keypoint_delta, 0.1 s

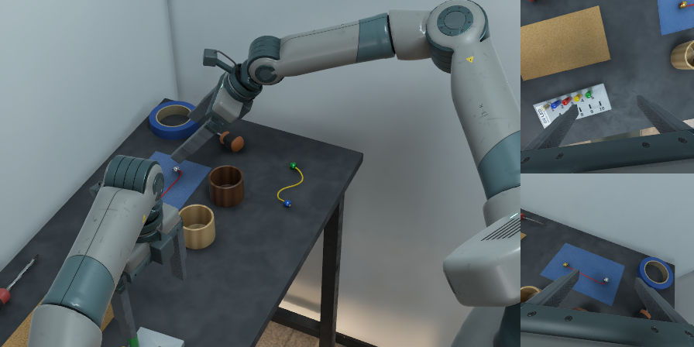R -172 998 1243, -64 76 12, 19 0 98, 121. L -197 1006 826, 0 100 0, 51 0 86, 128. Camera 1907, -2 66 75, 100 2 0

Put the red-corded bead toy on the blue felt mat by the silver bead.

R505485499500500492502502506 L500500500499501501499501501
